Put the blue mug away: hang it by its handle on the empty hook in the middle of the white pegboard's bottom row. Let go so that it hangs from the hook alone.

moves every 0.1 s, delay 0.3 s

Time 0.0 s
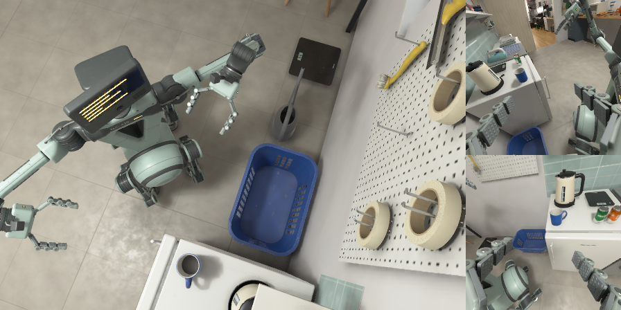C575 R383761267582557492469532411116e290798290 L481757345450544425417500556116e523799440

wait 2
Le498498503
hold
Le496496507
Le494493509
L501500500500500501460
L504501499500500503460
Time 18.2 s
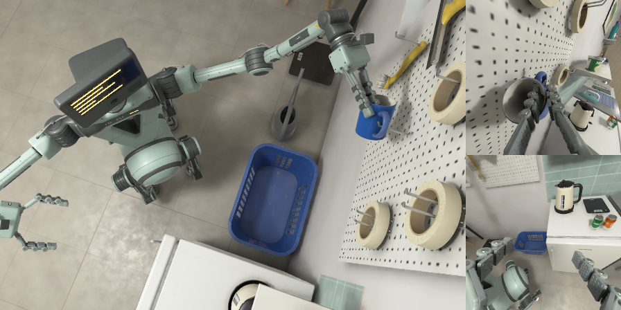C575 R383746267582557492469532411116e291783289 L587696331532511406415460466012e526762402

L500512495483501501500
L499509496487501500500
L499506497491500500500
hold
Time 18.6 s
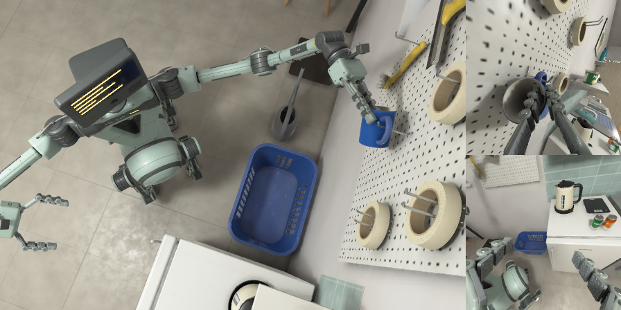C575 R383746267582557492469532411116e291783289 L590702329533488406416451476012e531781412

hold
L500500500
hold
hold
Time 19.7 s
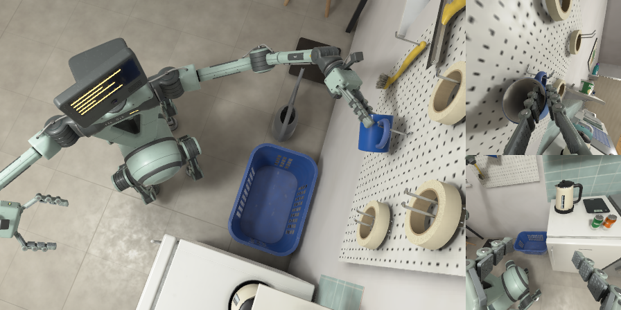C575 R383746267582557492469532411116e291783289 L589705327533475409416448484012e531788419

hold
hold
L500500500
hold
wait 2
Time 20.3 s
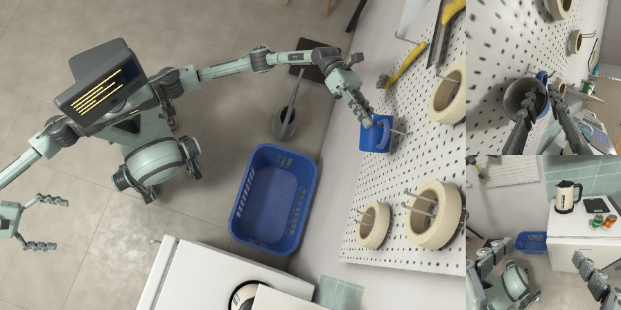C575 R383746267582557492469532411116e291783289 L590706327533475409417447484026e531788419

L499500502
L498501506
L496502512
L494503519
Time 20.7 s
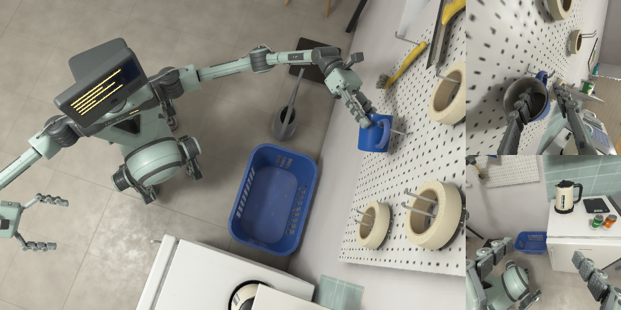C575 R383746267582557492469532411116e291783289 L590705327533475409417447484042e531788419

L491504524
L488504527
L482505528500500500540
L473505530500501500540
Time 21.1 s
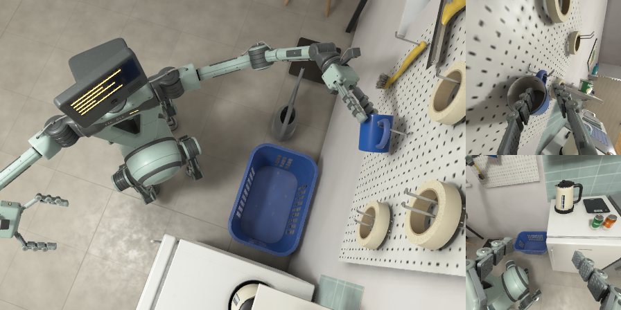C575 R383746267582557492469532411116e291783289 L588706332533475409417447484042e530789424

L466505530501501500540e484510536
L463505529501500500540e483511533
L468504524500500500540
R500500500 L478503517500501500540
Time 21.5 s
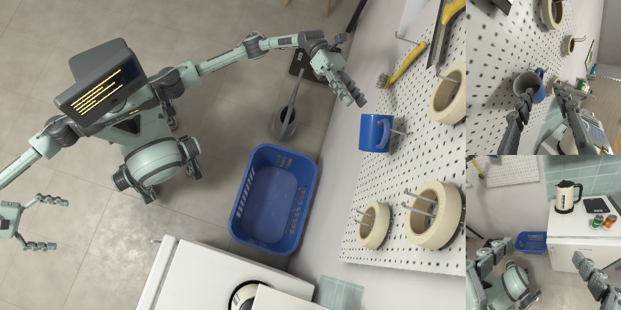C575 R383746267582557492469532411116e291783289 L580708345533474409417447485044e525792438

L488502509501501500536
L495500503
hold
hold
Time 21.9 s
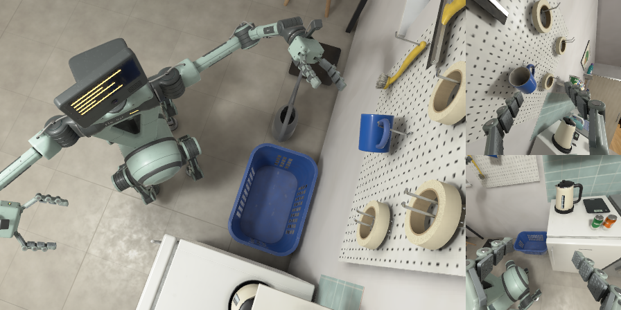C575 R383746267582557492469532411116e291783289 L566710356533475409417447484094e518796450

hold
hold
hold
hold
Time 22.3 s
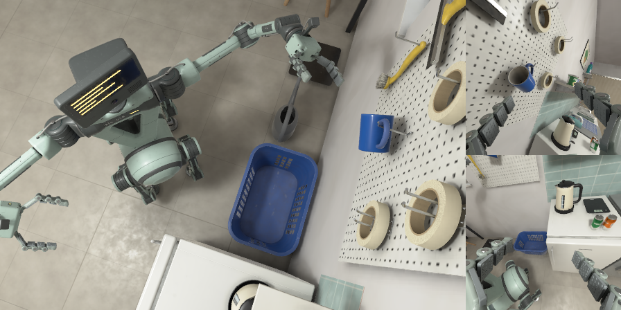C575 R383746267582557492469532411116e291783289 L565710357533475409417447484116e517796451

hold
hold
hold
hold
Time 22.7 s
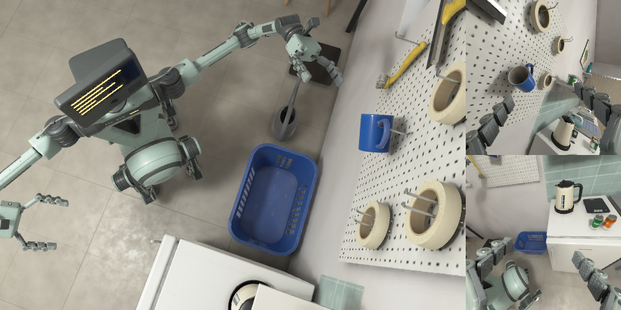C575 R383746267582557492469532411116e291783289 L565710357533475409417447484116e517796451

hold
hold
hold
hold
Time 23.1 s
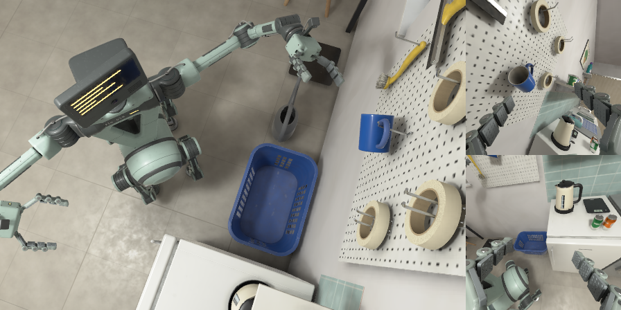C575 R383746267582557492469532411116e291783289 L565710357533475409417447484116e517796451

done
